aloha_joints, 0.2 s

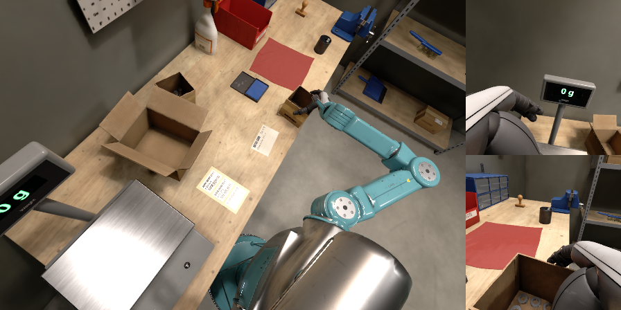R joints 101 131 -86 130 48 -69 117, 301 -640 987, 57 -8 -82, -14 -99 0, 96, tips 15 -20 118, 21 115 118, 4 116 119. L joints 139 57 -51 105 104 -101 101, 389 210 1355, 22 -72 -66, -94 -34 7, 96, tips 15 12 123, 21 -106 124, 4 -106 125. Torso joints 225. Camera 348 25 1678, 9 -40 -91, -84 -53 15
[2.417, 0.989, -0.885, 1.841, 1.811, -1.767, 1.754, 1.00, 0.015, 0.012, 0.123, 0.021, -0.106, 0.124, 0.004, -0.106, 0.125, 1.759, 2.292, -1.505, 2.270, 0.844, -1.201, 2.037, 1.00, 0.015, -0.020, 0.118, 0.021, 0.115, 0.118, 0.004, 0.116, 0.119, 0.225]

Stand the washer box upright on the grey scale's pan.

[2.417, 0.990, -0.885, 1.842, 1.812, -1.767, 1.754, 1.00, 0.015, 0.012, 0.123, 0.021, -0.106, 0.124, 0.004, -0.106, 0.125, 1.758, 2.276, -1.531, 2.265, 0.818, -1.192, 2.060, 1.00, 0.015, -0.023, 0.117, 0.021, 0.116, 0.118, 0.004, 0.117, 0.119, 0.225]
